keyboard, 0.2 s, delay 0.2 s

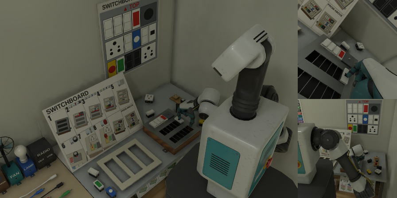R 179 974 1048, -1 100 1, -68 -1 73, 36, tips 15 12 124, 15 82 125, 6 43 73, -10 40 64, -21 39 58. Base. Camera 1051, 0 63 78, 100 0 0

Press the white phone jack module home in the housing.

> f1 x1
